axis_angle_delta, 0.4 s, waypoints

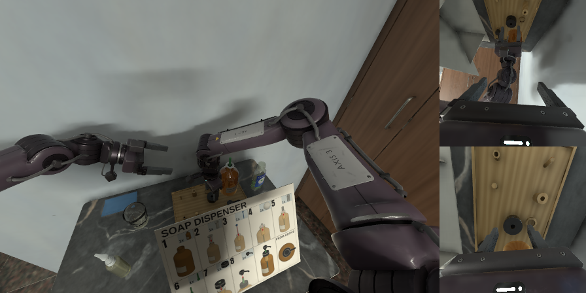R 532 -125 59, 0 0 -100, 97 25 0, 63. L 548 25 302, 4 -88 -47, 100 5 0, 110. Base. Camera 138 -27 652, 74 -26 -62, -33 -95 0

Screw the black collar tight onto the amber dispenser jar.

right position: 0.0 0.0 -2.8; rotation: -0.37 0.66 -0.65 0.1
left position: 0.0 0.0 0.0
base: 0.0 0.0 0.0
